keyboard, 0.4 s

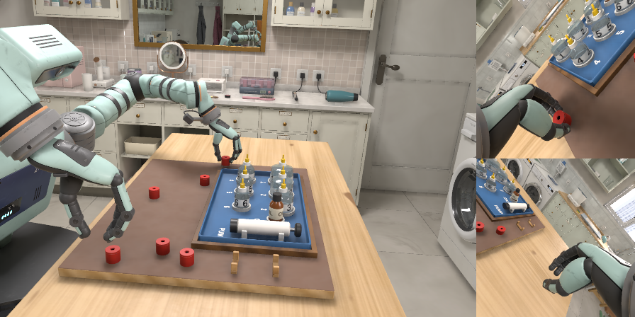R -155 238 412, 0 100 0, 100 0 7, 17, tips 12 25 104, 18 54 105, 3 54 105. L -19 381 1087, 0 100 0, -98 0 18, 21, tips 12 -19 104, 18 -54 105, 3 -52 106. Base. Camera 425, 1 33 94, 100 -4 0

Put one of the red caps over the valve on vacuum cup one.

L> d37 r44 s35 x17 thumb 0 -7 -1 index 0 3 -1 middle 0 2 0
